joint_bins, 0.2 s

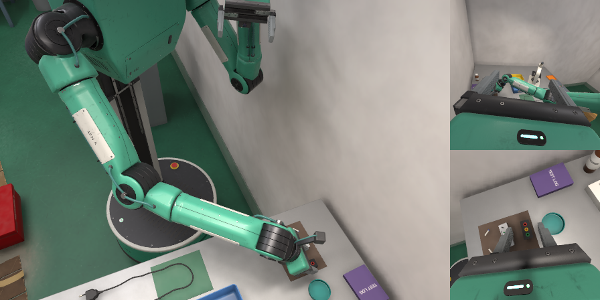R joints 42 13 -25 54 -132 62 -41, 795 -175 60, 40 43 -81, 73 -68 0, 55. L joints 35 2 -14 143 -131 90 9, 451 13 542, 50 -85 -15, -85 -52 9, 110. Torso joints 787. Camera 819 -626 969, -36 54 -76, 83 56 0

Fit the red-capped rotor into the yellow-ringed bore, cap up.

123 137 134 156 127 146 139 196 128 128 128 128 128 128 128 255 128
